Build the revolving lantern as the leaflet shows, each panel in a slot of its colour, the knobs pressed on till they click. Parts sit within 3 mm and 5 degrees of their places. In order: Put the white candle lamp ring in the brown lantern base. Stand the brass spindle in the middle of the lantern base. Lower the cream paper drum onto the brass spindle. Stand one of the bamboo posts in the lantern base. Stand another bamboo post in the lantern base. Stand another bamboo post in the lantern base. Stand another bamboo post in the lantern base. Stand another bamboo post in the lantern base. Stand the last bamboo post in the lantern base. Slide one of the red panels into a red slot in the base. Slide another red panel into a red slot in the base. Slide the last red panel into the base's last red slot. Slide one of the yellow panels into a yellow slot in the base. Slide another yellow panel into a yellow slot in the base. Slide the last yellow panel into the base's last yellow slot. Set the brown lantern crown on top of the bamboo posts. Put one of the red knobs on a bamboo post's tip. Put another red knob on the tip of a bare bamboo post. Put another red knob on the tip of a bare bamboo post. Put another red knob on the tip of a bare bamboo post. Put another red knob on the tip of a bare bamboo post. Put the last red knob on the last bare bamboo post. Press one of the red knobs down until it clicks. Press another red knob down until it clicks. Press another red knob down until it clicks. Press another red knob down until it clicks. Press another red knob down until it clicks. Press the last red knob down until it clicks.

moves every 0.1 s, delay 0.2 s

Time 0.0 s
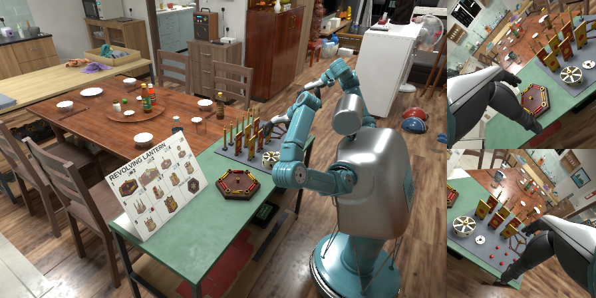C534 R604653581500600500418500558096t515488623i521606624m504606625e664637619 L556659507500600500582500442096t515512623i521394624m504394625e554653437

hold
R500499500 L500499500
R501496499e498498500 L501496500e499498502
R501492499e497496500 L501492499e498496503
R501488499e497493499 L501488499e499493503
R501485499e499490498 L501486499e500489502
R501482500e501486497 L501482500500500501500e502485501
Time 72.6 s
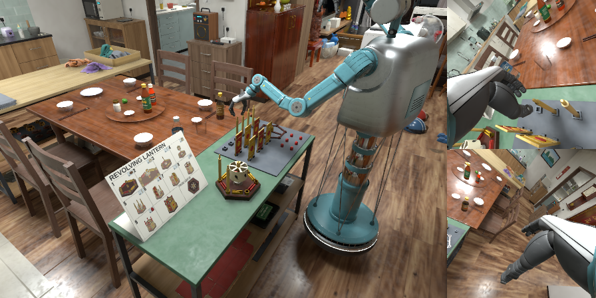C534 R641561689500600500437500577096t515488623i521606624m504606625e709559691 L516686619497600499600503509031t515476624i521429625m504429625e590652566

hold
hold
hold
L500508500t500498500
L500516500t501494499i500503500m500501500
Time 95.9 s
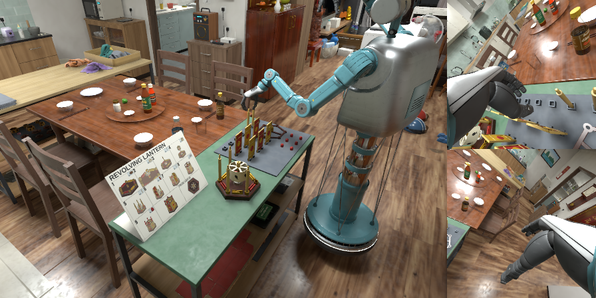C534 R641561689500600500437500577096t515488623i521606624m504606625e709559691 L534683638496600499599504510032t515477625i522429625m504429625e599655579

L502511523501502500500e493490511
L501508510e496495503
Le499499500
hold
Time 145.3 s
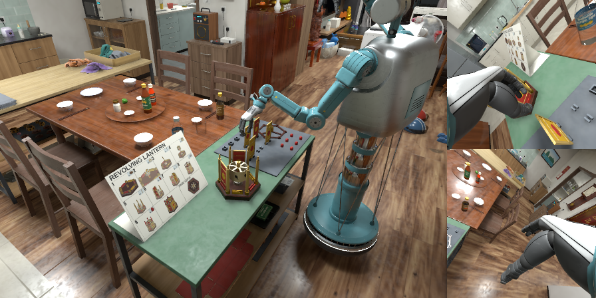C534 R641561689500600500437500577096t515488623i521606624m504606625e709559691 L526685566493600496574508567026t515473625i521433625m504432625e612666560

L510502528500519499500e505503490
L510501528501518500500
L510502527501518500500
L509501527500518499500
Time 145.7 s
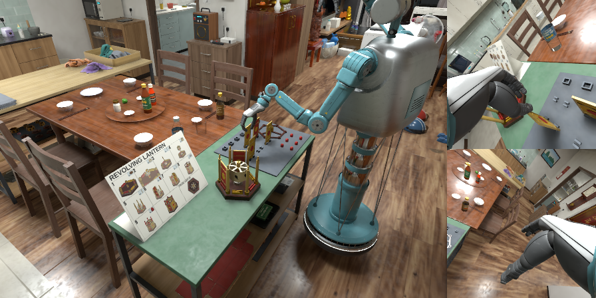C534 R641561689500600500437500577096t515488623i521606624m504606625e709559691 L530685578493600497590508544026t515473625i521433625m504432625e614667555

L509501527500518499500
L509501528501518500500
L510502528501518500500
L510502527500518499500
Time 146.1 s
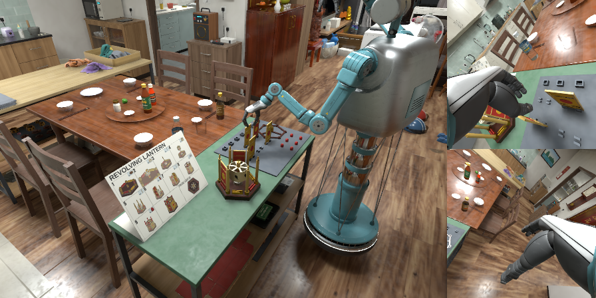C534 R641561689500600500437500577096t515488623i521606624m504606625e709559691 L534686590493600499598507518026t515473625i521433625m504432625e615668554

L509502527500518499500
L509502527500518500500
L510503528500519500500
L510503528500519499500
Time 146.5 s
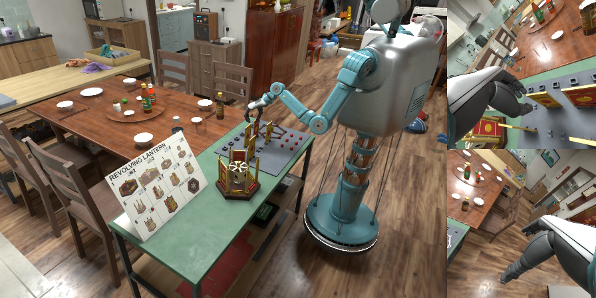C534 R641561689500600500437500577096t515488623i521606624m504606625e709559691 L537687602494600500599506492026t515473625i521433625m504432625e615668554

L509504527501518499500
L509505527501518500500
L509506527500518500500
L508507525500516499500
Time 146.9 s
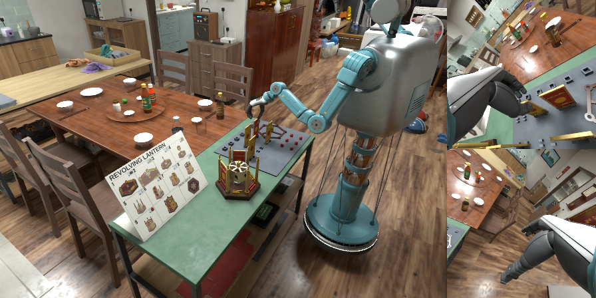C534 R641561689500600500437500577096t515488623i521606624m504606625e709559691 L541688614495600502594506465026t515473625i521433625m504432625e613667554

L506510518501512499500
L503510511501508500500
L502506505
hold
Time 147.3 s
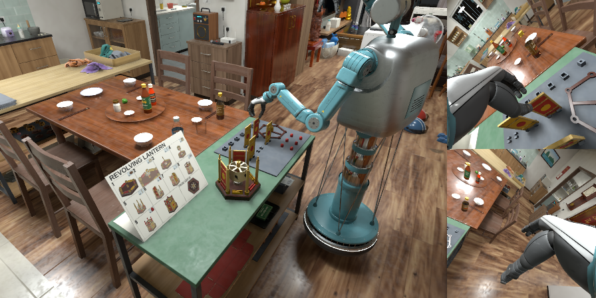C534 R641561689500600500437500577096t515488623i521606624m504606625e709559691 L544692623496600503584505446026t515473625i521433625m504432625e611666555

hold
hold
hold
L500507500t500494500i500503500m500504500
L500514501t500493500i500504500m500505500
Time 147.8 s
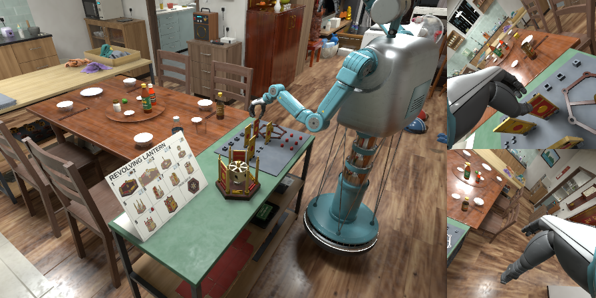C534 R641561689500600500437500577096t515488623i521606624m504606625e709559691 L544693624495600503583506445026t515473625i521433625m504432625e611666555

L501516501t500493500i500505500m500505500
L500513500t500494500i500505500m500505500
L500507500t500495500i500505500m500505500
L500503500t500495500i500505500m500505500
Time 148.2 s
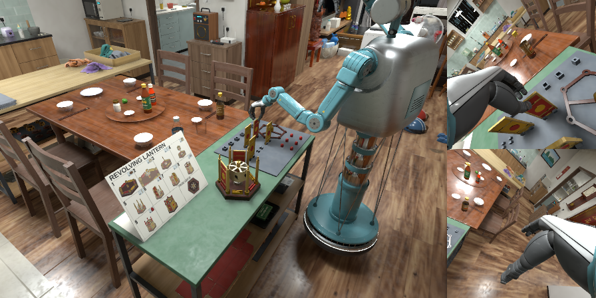C534 R641561689500600500437500577096t515488623i521606624m504606625e709559691 L545698624496600503583505445014t515466625i521437625m504438625e612667555

Lt500495500i500505500m500505500
Lt500494500i500505500m500505500
Lt500498500i500505500m500501500
Lt500495498i500502499m500501499
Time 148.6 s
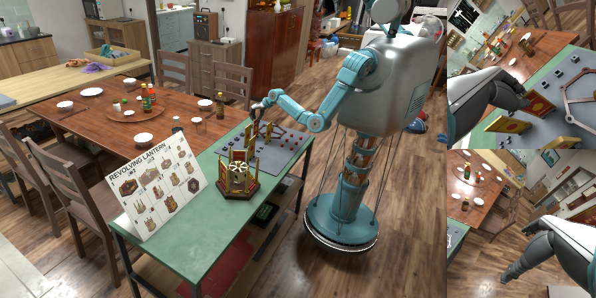C534 R641561689500600500437500577096t515488623i521606624m504606625e709559691 L544699624496600503583505445003t515461625i521443626m504443626e613667555

Lt501488496i500505498m500503498
Lt501483493i499508496m500505497
Lt501482493i499510495m500506497
Li499511496
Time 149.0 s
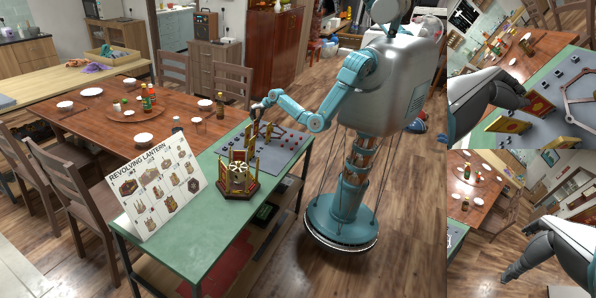C534 R641561689500600500437500577096t515488623i521606624m504606625e709559691 L544699624496600503583505445000t516459625i521444626m504444625e613667555

Lt502484494
hold
Lt503484494i500509497
hold
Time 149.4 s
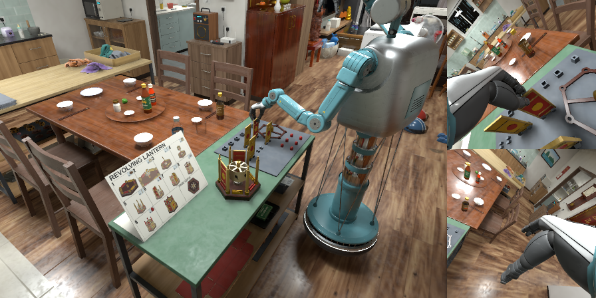C534 R641561689500600500437500577096t515488623i521606624m504606625e709559691 L545699624496600503583505445000t515459624i521444626m504444625e613667555

hold
Li499509496
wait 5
L500488500
L500475500
L500461500
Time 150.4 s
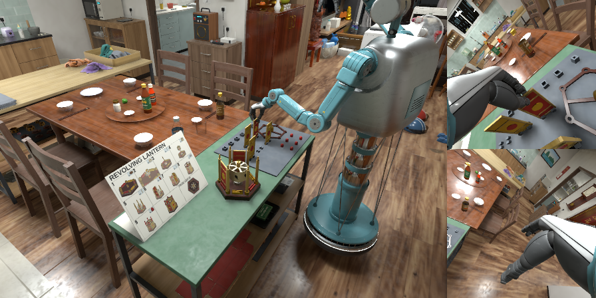C534 R641561689500600500437500577096t515488623i521606624m504606625e709559691 L545698624496600503583506445000t516459625i522444625m504444625e612667555

L500451499
L499445497
L499444496
L500443494
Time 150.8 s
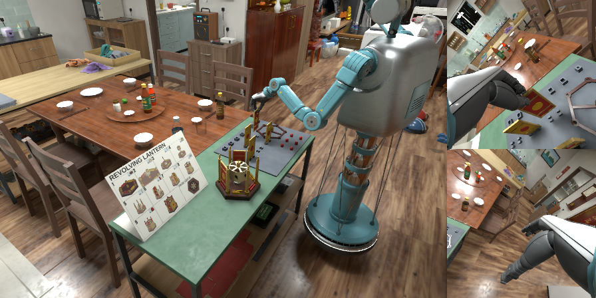C534 R641561689500600500437500577096t515488623i521606624m504606625e709559691 L544675623495600504583506445000t516459625i522444625m504444625e606664557

L500444491
L499447483
L498452475
L497469462
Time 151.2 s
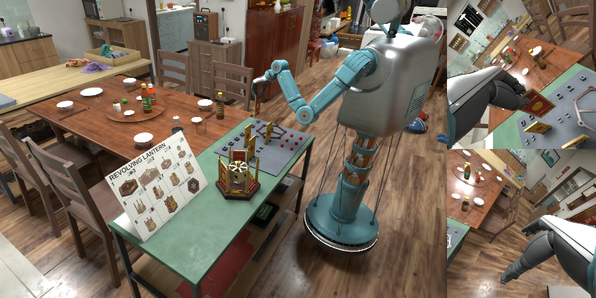C534 R641561689500600500437500577096t515488623i521606624m504606625e709559691 L544652618495600504583506445000t516459625i522444625m504444625e597658562

L496487450
L496498444e502503461
L496501443e502500449
L496503443e504495439
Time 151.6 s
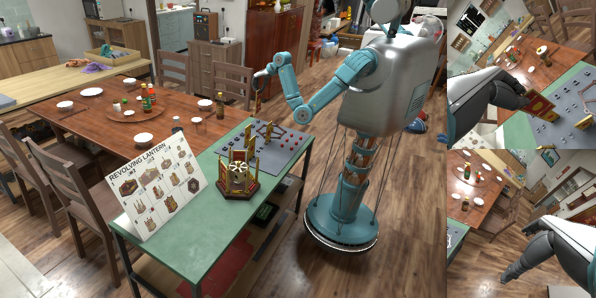C534 R641561689500600500437500577096t515488623i521606624m504606625e709559691 L543646600495600504583506445000t516459625i522444625m504444625e594656552

L496503443e508490435
L496502443e513487437
L496502444e518487445
L496502444e521492461
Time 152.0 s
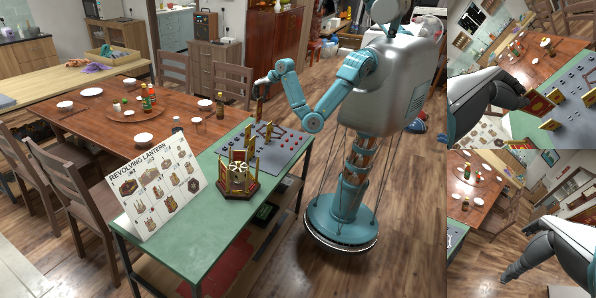C534 R641561689500600500437500577096t515488623i521606624m504606625e709559691 L542647572495600504583506445000t516459625i522444625m504444625e598653525

L496502443
L496502443
L496503443e518496480
L496503443e518491476
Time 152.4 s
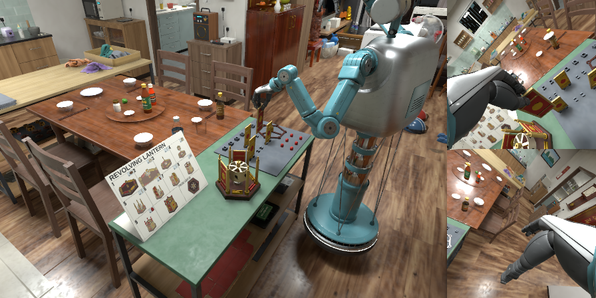C534 R641561689500600500437500577096t515488623i521606624m504606625e709559691 L541648551495600504583506445000t516459625i522444625m504444625e608652513

L496503443e515491480
L496502443
L496503444
L496504444
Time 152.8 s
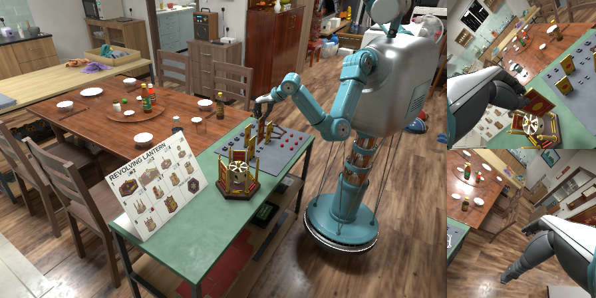C534 R641561689500600500437500577096t515488623i521606624m504606625e709559691 L540649527495600504583506445000t516459625i522444625m504444625e614649505

L496508446
L494523457
L492540470
L491551483
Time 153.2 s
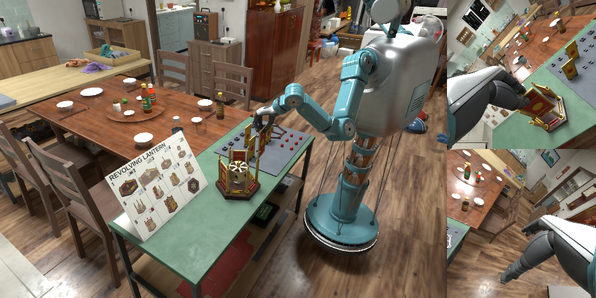C534 R641561689500600500437500577096t515488623i521606624m504606625e709559691 L539654505495600504583506445000t516459625i522444625m504444625e616646501

L491555492
L492556499
L493553502
L494542503
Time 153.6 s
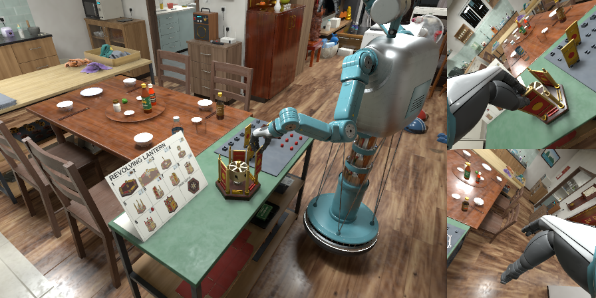C534 R641561689500600500437500577096t515488623i521606624m504606625e709559691 L535676500496600504583506445000t516459625i522444625m504444625e619650505

L496528503
L498514502
hold
L500501500
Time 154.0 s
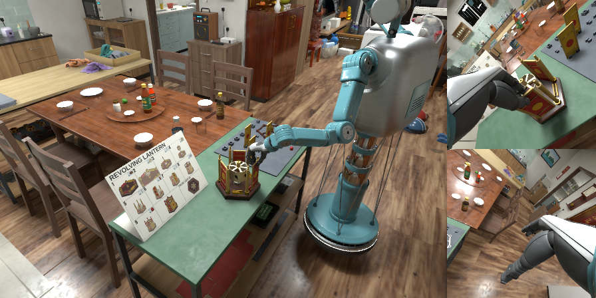C534 R641561689500600500437500577096t515488623i521606624m504606625e709559691 L534690501496600504583506445000t516459625i522444625m504444625e619653508

L500500500
hold
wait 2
L499501501500502500500
L498502501500503500500
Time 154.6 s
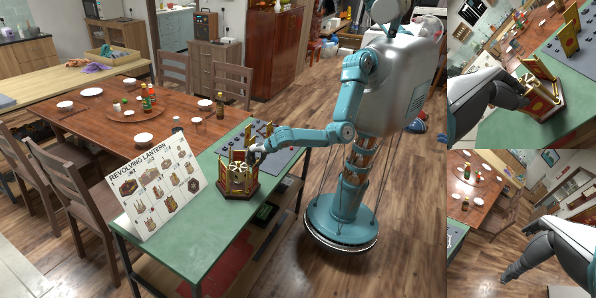C534 R641561689500600500437500577096t515488623i521606624m504606625e709559691 L533690501496600503583506445000t516459625i522444625m504444625e619653508

L498502501500503500500
L498502501500503500500
L496502503
L494501504
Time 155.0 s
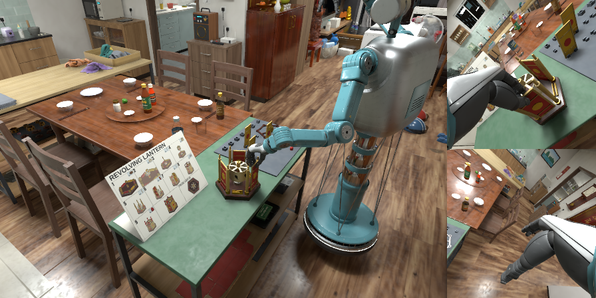C534 R641561689500600500437500577096t515488623i521606624m504606625e709559691 L533691501496600504580506441000t516459625i522444625m504444625e618652508

L494500504
L496500502
L499501501
L500502501
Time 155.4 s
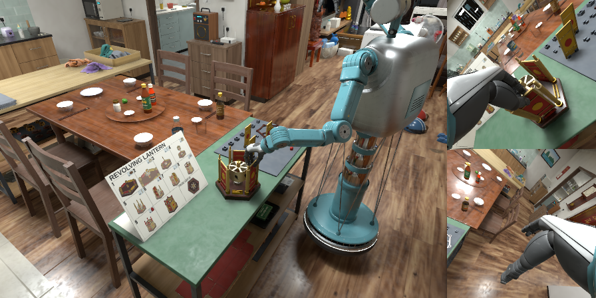C534 R641561689500600500437500577096t515488623i521606624m504606625e709559691 L530691503496600504580506441000t516459625i522444625m504444625e616652508

L500504500
L500506500
L500508500
L500508500
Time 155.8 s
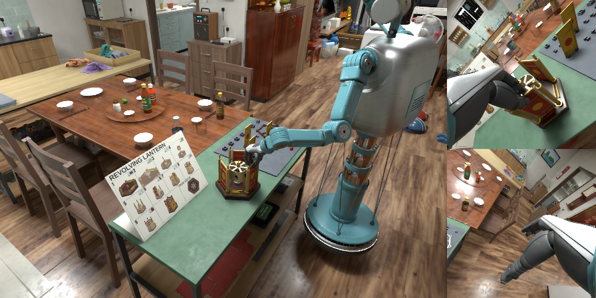C534 R641561689500600500437500577096t515488623i521606624m504606625e709559691 L530692503496600504580506441000t516459625i522444625m504444625e616652509

L500505500
hold
hold
Lt500505500i500496500m500496500
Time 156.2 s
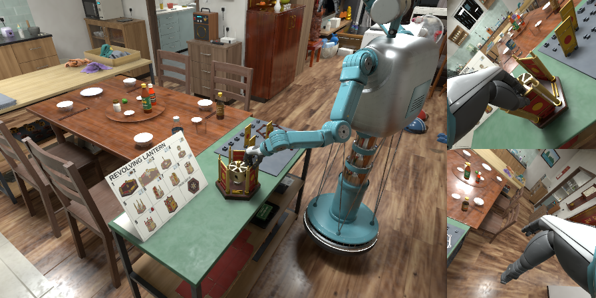C534 R641561689500600500437500577096t515488623i521606624m504606625e709559691 L530695503496600504580506441000t516459625i522444625m504444625e616653509

Lt500504499
Li500496500m500496500
Lt500504500m500497500
Lt500502501i499500500m500499500
L500500500i500501500m500501500
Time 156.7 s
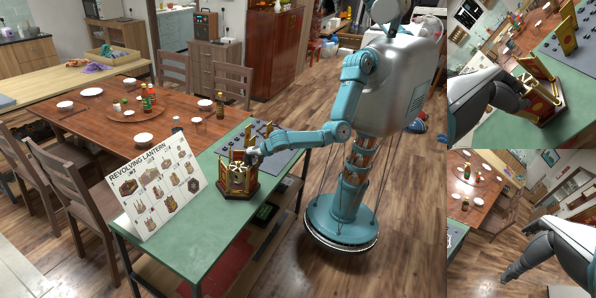C534 R641561689500600500437500577096t515488623i521606624m504606625e709559691 L530695503496600504580506441008t516463624i522440625m504440625e616653509

Lt499500500i500501500
hold
hold
hold
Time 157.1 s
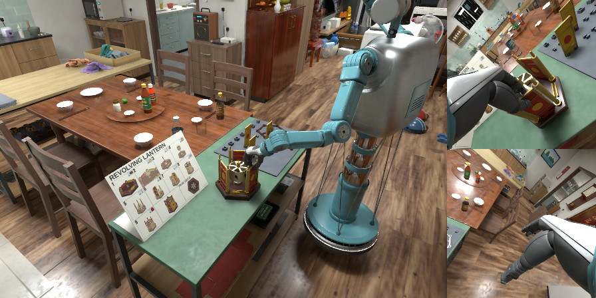C534 R641561689500600500437500577096t515488623i521606624m504606625e709559691 L530695503496600504580506441009t515464624i521440625m504441625e616653509

hold
hold
Lt500506500i500496500m500496500
Lt500509500i500492500m500492500
Lt500508500
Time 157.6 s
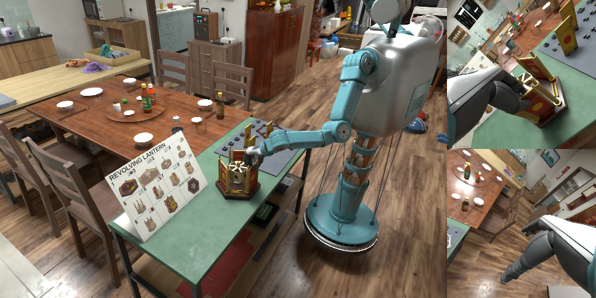C534 R641561689500600500437500577096t515488623i521606624m504606625e709559691 L530695503496600504580506441011t515465624i521440625m504440625e616653509

hold
hold
hold
hold
hold
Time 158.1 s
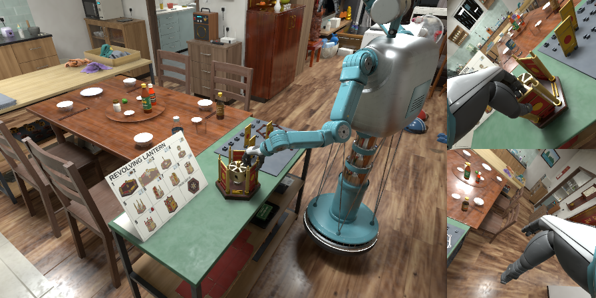C534 R641561689500600500437500577096t515488623i521606624m504606625e709559691 L530695503496600504580506441025t515473624i521433625m504433625e616653509

L500496500
L500484500
L500471505
L502464518
L504466533e502505505
L505478547500499499500e503511513
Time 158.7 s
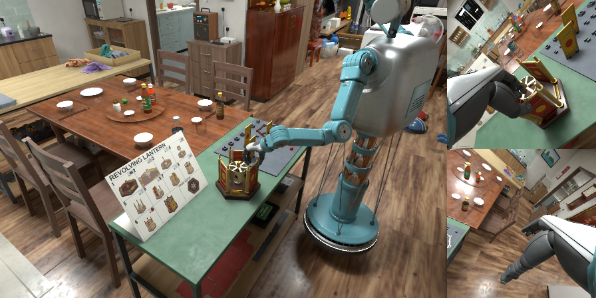C534 R641561689500600500437500577096t515488623i521606624m504606625e709559691 L530686504496600503580506441026t515473624i521433625m504433625e616652508

L504489554
L505496557501499500500
L505500557501499500500
L505504557500499500500
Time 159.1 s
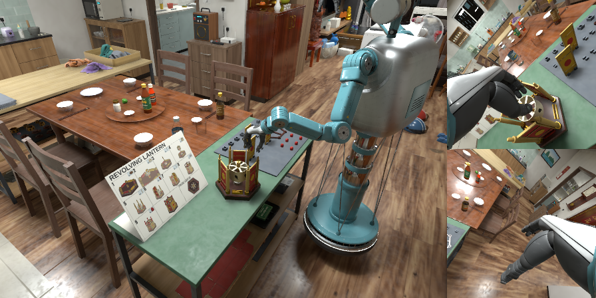C534 R641561689500600500437500577096t515488623i521606624m504606625e709559691 L532678524496600503581505442026t515473624i521433625m504433625e618657514

L505506557500499500500
L505509557
L505513555501499501500
L504520551e505513529
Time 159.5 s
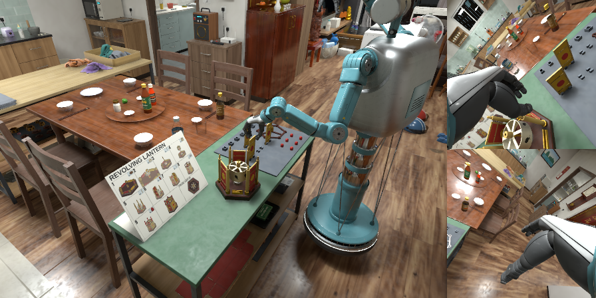C534 R641561689500600500437500577096t515488623i521606624m504606625e709559691 L534680549496600503582505443026t515473624i521433625m504433625e618662523

L503526543500499500500
L501526527
L500521512
L501512503
